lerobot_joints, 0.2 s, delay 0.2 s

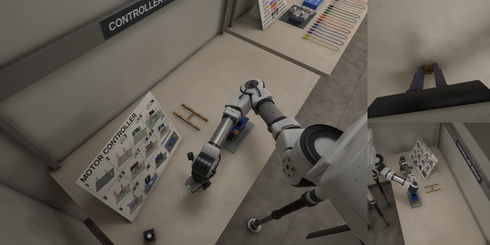R joints 36 78 -112 142 -115 87 110, 453 170 15, 0 0 -100, -1 -100 0, 24. Torso joints 685. Base. Camera 291 412 900, 42 -38 -83, -64 -77 2
{"j1.pos": 36.1, "j2.pos": 77.6, "j3.pos": -112.4, "j4.pos": 142.1, "j5.pos": -115.2, "j6.pos": 86.7, "j7.pos": 110.0, "grip.pos": 21, "t1.pos": 684.5, "forward.pos": 0.0, "left.pos": 0.0, "turn_left.pos": 0.0}

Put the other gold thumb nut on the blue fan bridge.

{"j1.pos": 36.2, "j2.pos": 78.6, "j3.pos": -110.4, "j4.pos": 143.1, "j5.pos": -113.1, "j6.pos": 87.4, "j7.pos": 109.3, "grip.pos": 0, "t1.pos": 684.6, "forward.pos": 0.1, "left.pos": 0.1, "turn_left.pos": 0.0}
